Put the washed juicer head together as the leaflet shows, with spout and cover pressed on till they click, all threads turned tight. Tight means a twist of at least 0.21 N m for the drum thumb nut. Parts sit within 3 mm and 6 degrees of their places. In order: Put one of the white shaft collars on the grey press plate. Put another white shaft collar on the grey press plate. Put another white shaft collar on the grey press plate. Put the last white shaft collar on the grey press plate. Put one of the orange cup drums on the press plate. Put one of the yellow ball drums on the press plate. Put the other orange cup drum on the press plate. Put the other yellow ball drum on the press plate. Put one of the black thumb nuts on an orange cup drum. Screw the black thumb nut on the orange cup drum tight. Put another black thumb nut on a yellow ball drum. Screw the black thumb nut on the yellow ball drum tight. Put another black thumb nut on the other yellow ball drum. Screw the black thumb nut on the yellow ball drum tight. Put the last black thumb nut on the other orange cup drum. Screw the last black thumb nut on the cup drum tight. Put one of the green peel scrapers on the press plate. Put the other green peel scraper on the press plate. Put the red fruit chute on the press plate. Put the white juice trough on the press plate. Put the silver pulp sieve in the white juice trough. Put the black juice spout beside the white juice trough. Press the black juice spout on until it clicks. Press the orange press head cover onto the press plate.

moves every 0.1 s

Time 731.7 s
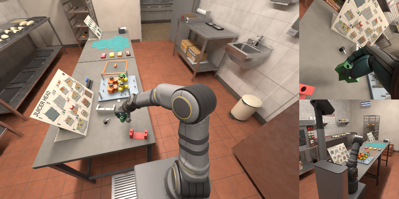C547 R459651350499600503406498535013t513527604i517552605m503552605e528557298 E488547

hold
hold
R503500500
hold
hold
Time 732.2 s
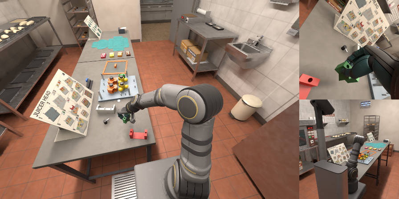C547 R462651349499600503406498533013t513527604i517552605m503552605e531556298 E488547

hold
B501497503
B503492509
B505486517
B507480524
B509475531
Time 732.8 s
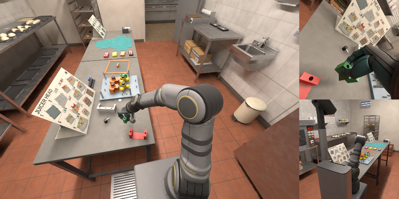C547 R463651349499600503406499534013t513527604i517552605m503552605e531556298 E488547

B512470538
B514465544
B516459550
B518454555
B520450561
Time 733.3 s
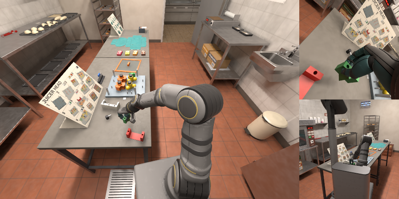C547 R462651349499600503406499534013t513527604i517552605m503552605e531556298 E488547

B522447566
B523444571
B525440575
B526437578
B528435581
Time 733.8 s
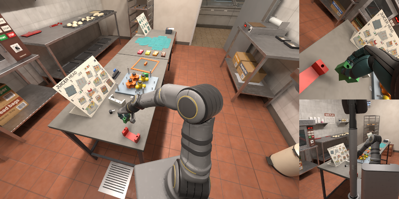C547 R462651349499600503406499534013t513527604i517552605m503552605e531556298 E488547

B529433584
B530432586
Rt500517494i500489496m500493497 B530431587
B530430587
B530430587
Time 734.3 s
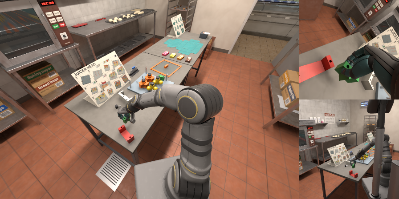C547 R462651349499600503406499534013t513527604i517552605m503552605e531556298 E488547

B530430587
B530431587
B529433585
B528435582
B527436579
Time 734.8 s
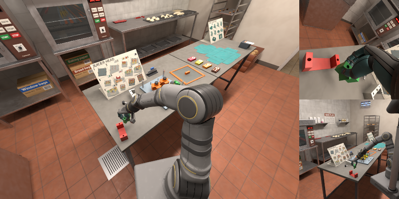C547 R462651349499600503406498534013t513527604i518552605m503552605e531556298 E488547

B526438576
B524442572
B523446568
B521449564
B519453558
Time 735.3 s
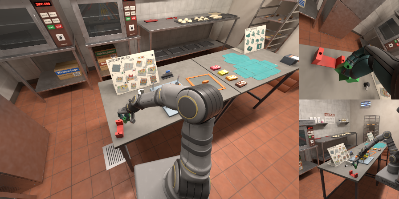C547 R462651349499600503406498534013t513527604i518552605m503552605e531556298 E488547

B516458552
B514463546
B512468540
B511473534
B508478527
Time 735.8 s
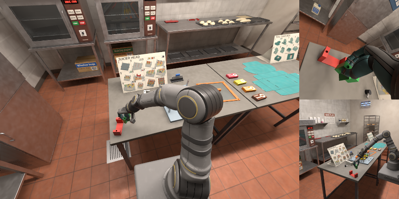C547 R462651349499600503406498534013t513527604i518552605m503552605e530556298 E488547

B506483520
B504489512
B502496505
hold
hold
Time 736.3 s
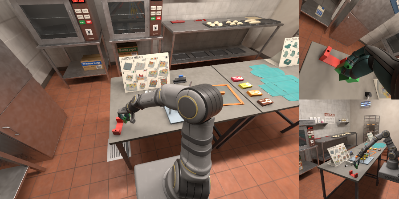C547 R462651349499600503406498534013t513527604i518552605m503552605e531556298 E488547

hold
hold
R510499509500497500500
R519499519500495500500
R534499532500491500500t502516494m501492496
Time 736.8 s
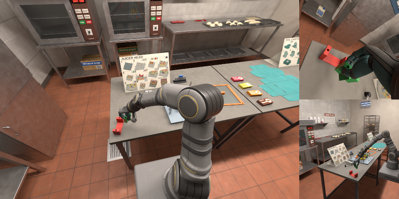C547 R464651351499600503405499531013t513527604i518552605m503552605e532556299 E488547

R545499541500489500500
R553498544500486500500
R558498544500486500500
R562498542500485500500
R564499539500485500500
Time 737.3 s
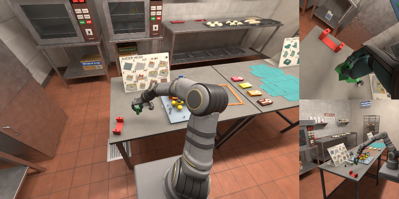C547 R483650367499600502401498515013t513526604i518552605m504551605e541562306 E488547

R566499535500485500500
R568499532500486500500
R570498528500486499500
R571498524500485499500m500493498
R572498520500485499500
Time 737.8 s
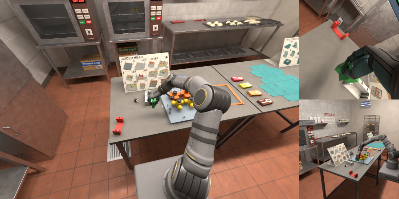C547 R510650379498600502400498494013t513526604i518552605m504551605e550571313 E488547

R572500516500485500500
R568503512500487500500
R560508509500488500500
R543516505500491499500
R526522503
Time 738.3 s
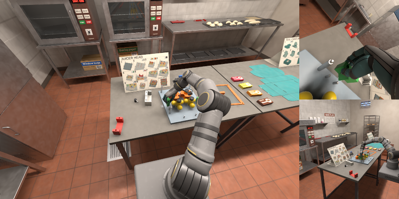C547 R533651384498600502402498478013t513526604i518552605m504551605e557581318 E488547

R512519501
R505512500
hold
hold
hold
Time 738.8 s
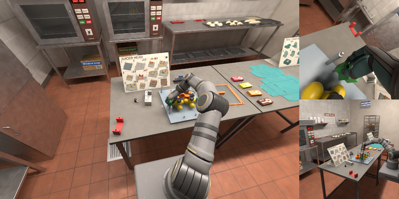C547 R538657385499600502403499475013t513526604i518552605m504551605e559584320 E488547

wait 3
R499499500
R499500500
hold
R499500500
hold
hold
R499500499501499501500
R499502498502498501500
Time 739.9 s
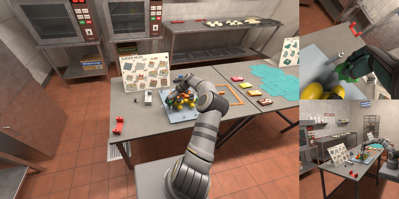C547 R537657384498600502403499474013t513526604i518552605m504551605e559584320 E488547

R499505498
R500509499
R500514500
R500518500t500517494m500492496
R500520500
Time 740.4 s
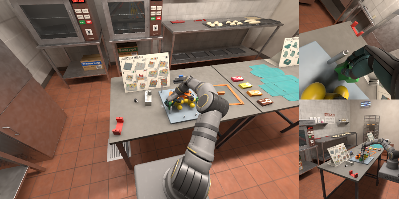C547 R537662384498600504404499473013t513526604i518552605m503551605e559586320 E488547

R500518500
R500512500
R500506500
R500502500
hold
hold
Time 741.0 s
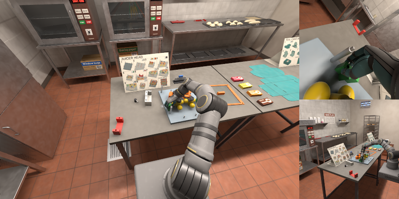C547 R537665384498600504404499473014t513525605i518552605m503552606e560588321 E488547

R500500500t500509498i500495499m501496499
R500499500t501500500i500500501m500499500
Rt500499500i500501500m500501500
R500497500t500499500i500502500m500502500
R500488500t500499499i500502499m500502499
R499476501t500501500i500499500m500499500
R493468504500503500500t500496500i500504500m500505500
R484466509500508500500t500494500i500507500m500508500
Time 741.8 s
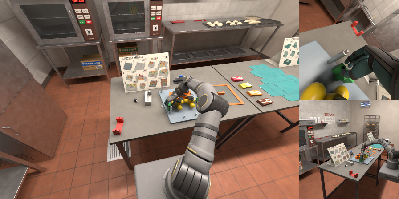C547 R537660384498600504404499474018t513524604i518554605m503554605e559585320 E488547

R470475516500514501500i500506500
R458486521499519501500i500504500
R450495523499523501500
R446499524499525501500
R444501522499525501500
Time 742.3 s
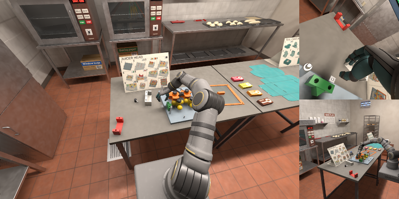C547 R521654392498600503400498498030t513518604i518561605m503561605e553582321 E488547

R443501520499525501500
R441502517499525501500
R441501514500526501500
R440501509500526501500
R440501504500526501500
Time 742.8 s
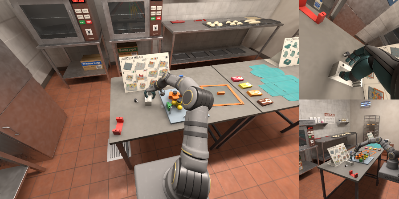C547 R499655399498600502405498532030t513518604i518561605m503561605e543579322 E488547

R440502498500525500500
R440501492500525500500
R442501484500525500500
R445501477499525501500
R449501469499525501500
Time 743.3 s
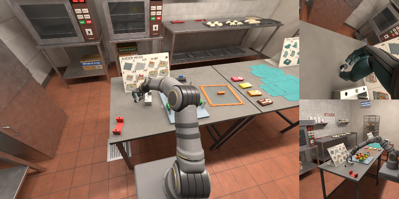C547 R476656395499600502421498562030t513518604i518561605m503561605e528573318 E488547

R453501463499525501500
R458501458500526500500
R462501453500526500500
R467500450500526500500
R471500447500525501500
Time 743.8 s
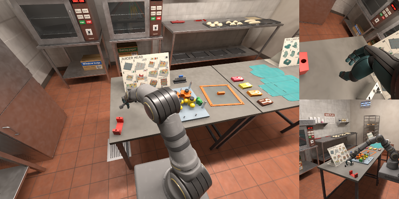C547 R459657379500600501447499585030t513518604i518561605m503561605e507565302 E488547

R475499445500525501500
R479499444500526500500
R482499443500526500500
R484499442500526500500
R486499441500525500500
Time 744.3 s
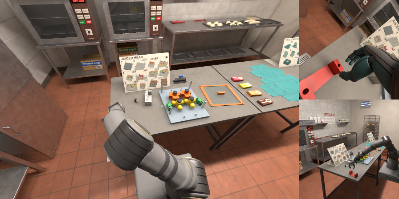C547 R451658357499600500479500598030t513518604i518561605m503561605e488567274 E488547

R488501443500524500500e478529425
R491507453500520500500e484529441
R494514466500515500500e488526460
R497513481
hold
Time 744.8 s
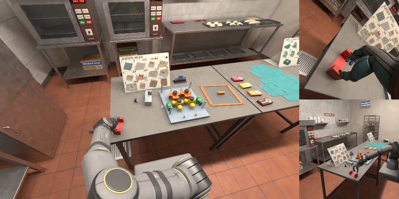C547 R447661340499600500504500600030t513518604i518561605m503561605e482576253 E488547

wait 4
R501500501
hold
R502500501
hold
hold
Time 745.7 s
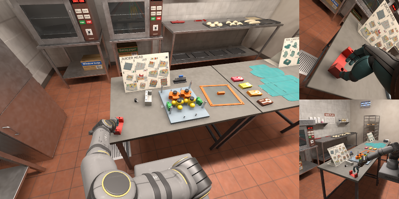C547 R447662339499600500505500600030t513518604i518561605m503561605e481577252 E488547

R501500501
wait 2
R501507501t500504500i500496500m500495500
R501513500500500499500
R501518500t500504500i500496500m500495500
R501519500t499504500i500496500m500495500
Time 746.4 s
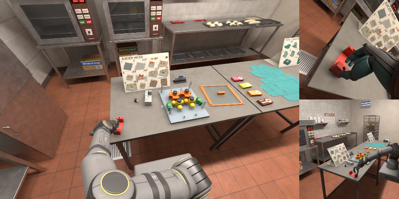C547 R447665339500600500505500600023t513521604i518557605m503557605e480579252 E488547

R501514500i500496500m500495500
Rt500503500i500496500m500495500
Rt500503500i500495500m500495500
Rt500503500i500495500m500495500
Rt500499500i500495500m501500500
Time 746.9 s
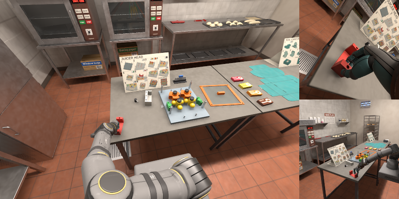C547 R447668339500600500505500600014t513525604i518551605m503551606e479580253 E488547

Rt500501500i500499500m500499500
R501500501t501507499i500497499m500498499
R501497501t501514496i500494497m500495498
R501486501t502516495i499492497m500494498
R504474501500501500500t501515495
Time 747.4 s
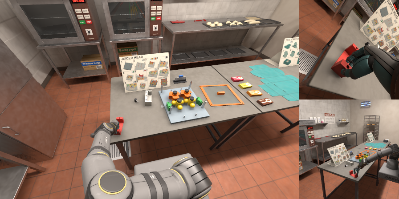C547 R447667339500600500505500600011t513526604i518550605m503550606e479580253 E488547

R515469499500502500500i499490496m500493497
R529471499500503500500
R545481506500504500500m501493497
R553491518500506500500
R546498536500506500500
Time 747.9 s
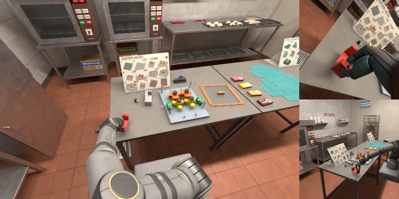C547 R458658340500600500509500600011t513526604i517550605m503550606e486572252 E488547

R533502550500507500500
R518507551500506500500
R507510543
R502510527
R500506514500501500500
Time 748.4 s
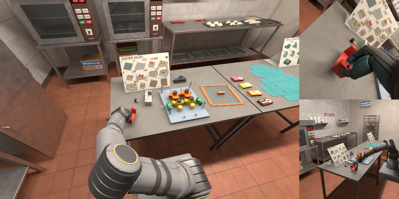C547 R466661357500600500516500599011t513526604i517550605m504550606e482573266 E488547

hold
hold
hold
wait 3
R501498500
hold
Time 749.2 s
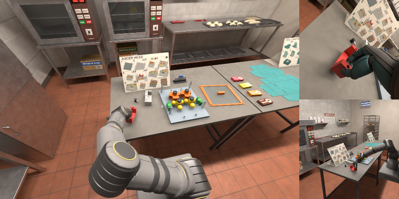C547 R466661358500600500516500599011t513526604i517550605m504550606e482574267 E488547

hold
hold
hold
B504502500
B515506501
B531511502
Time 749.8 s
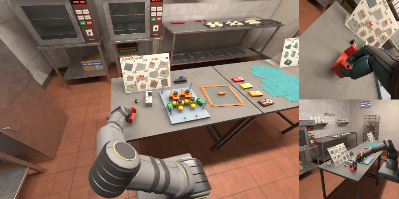C547 R466661358500600500516500599011t513526604i517550605m504550606e482573267 E488547

B543516502
B548518502
R500500501 B545517502
B535513502
B520507501
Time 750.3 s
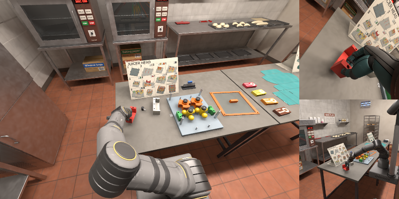C548 R466662357500600500516500599011t513526604i517550605m504550606e483573265 E488547

Rt500514496i500491497
hold
hold
hold
hold
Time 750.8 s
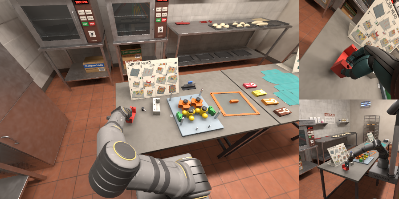C547 R466661358500600500516500599011t513526604i518550605m504550606e482573267 E488547

hold
R503498501
R512495502500503500500
R524490504500507500500
R540483507500512499500
R552477510500516499500
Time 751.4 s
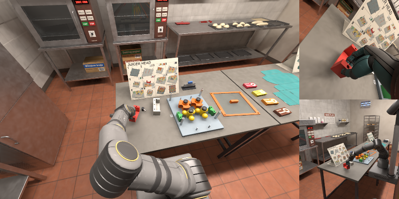C547 R474658359501600500524500597011t513526604i518550605m504550606e483572267 E488547

R560474513500518499500
R564474515500520499500
R566477518500521498500
R567480520500521498500
R567483523501521498500
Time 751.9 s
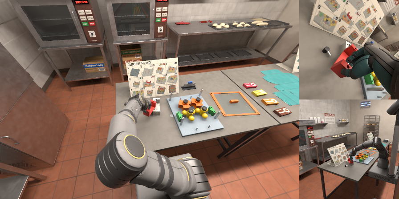C547 R498649365502600499549500587011t512526604i518550605m504550606e486569270 E488547

R566484525501521498500
R565485528501521498500
R564485531501521498500
R563486534501521499500m500492496
R562486536501521499500
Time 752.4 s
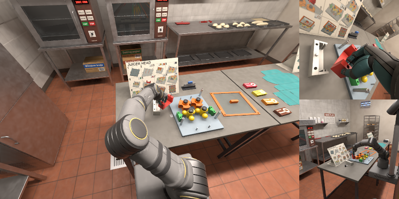C547 R523643377504600500572498570011t512526604i518550605m503550606e487571283 E488547

R561487538501521499500
R559489540501521498500
R557494543501521498500
R556498545502522498500
R554506547502521498500
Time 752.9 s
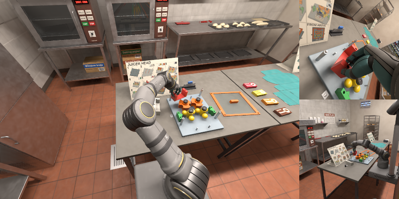C547 R546640393506600499589495546011t512526604i518550605m503550605e492579304 E488547

R551514548502521499500
R547524546502519499500
R541531543502518499500
R531534532501513499500
R520533520501508500500
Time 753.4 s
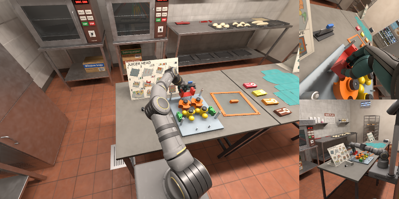C547 R562650409507600499597493523011t512526604i518550605m503550605e508596325 E488547

R510524510501504500500
hold
hold
hold
hold
R500500500501499500500
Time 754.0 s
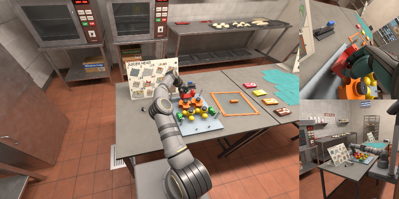C547 R563655411507600500598493521011t512526604i518550605m503550605e513601328 E488547

R500502499501499501500
R500505499
R500509499
R501514500
R500518500
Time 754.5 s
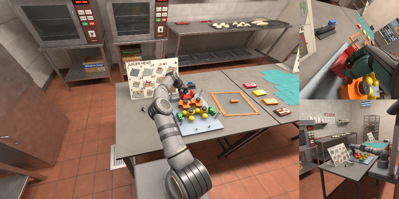C547 R563657411506600500597494522011t512526604i518550605m503550605e512602328 E488547

R501519500
R500518499
R500512500e498510501
R500507500
hold
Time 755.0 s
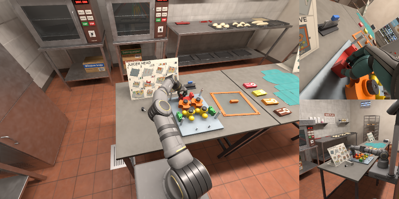C547 R563663411506600500597494522011t512526604i518550605m503550605e511605328 E488547

hold
R501500500
hold
Rt501511497i499493498m500494498
R501499500t500504499i500498499m500498499
Rt500499500i500501500m500501500
R500498500t500499500i500501500m500501500
R500497500t500498500i500502500m500502500
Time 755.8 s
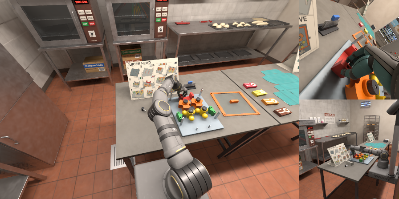C547 R563663411506600500597494522014t512524605i518551605m503551606e511605328 E488547

R500487500t500498500i500502500m500502500
R499475499
R490463496500501500500t500493500i500507500m500509500
R477458491500503501500i500509500m500510500
R459463486500505501500
